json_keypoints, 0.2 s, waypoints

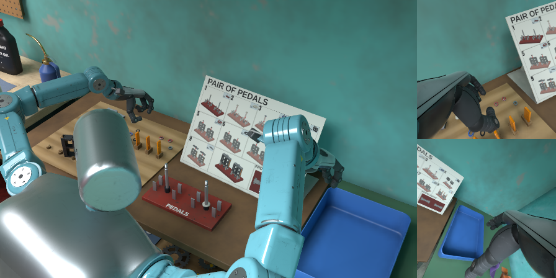R 422 -340 361, 0 0 -100, 97 -26 0, 96, tips 15 -12 123, 21 106 124, 4 106 125. L 602 377 119, 7 -41 -91, -99 -15 -1, 20, tips 17 -23 107, 17 -71 108, 6 -43 74. Base. Camera -293 -671 1067, 61 52 -60, 66 -75 1
{"right": {"points": [421.6, -340.4, 480.9, 365.7, -325.3, 360.9, 477.7, -355.1, 360.9], "thumb": [15.0, -12.1, 123.1], "index": [21.2, 105.6, 124.2], "middle": [4.0, 106.3, 125.3]}, "left": {"points": [593.3, 426.5, 227.6, 582.5, 373.8, 118.5, 621.8, 379.6, 119.1], "thumb": [16.8, -22.6, 106.6], "index": [16.7, -71.4, 107.8], "middle": [6.2, -43.2, 73.9]}, "base": [0.0, 0.0, 0.000]}

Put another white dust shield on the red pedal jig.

{"right": {"points": [421.8, -340.2, 481.0, 365.8, -325.2, 361.0, 477.9, -355.0, 361.0], "thumb": [15.0, -12.0, 123.1]}, "left": {"points": [609.4, 480.0, 222.9, 598.2, 427.9, 113.6, 637.7, 434.0, 113.9], "thumb": [16.9, -22.2, 106.6], "index": [16.9, -71.8, 107.6], "middle": [6.2, -43.2, 74.0]}}
